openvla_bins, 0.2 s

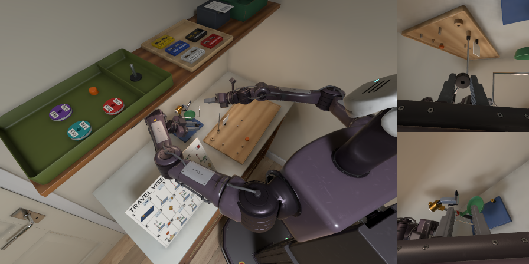R 54 -168 1021, -83 3 56, 56 -4 83, 29. L -16 -32 1021, 85 -3 53, -35 -78 52, 25. Base. Camera 988, -5 -58 -81

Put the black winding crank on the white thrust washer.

99 133 139 121 115 135 68 111 121 123 123 135 100 0 128 128 128
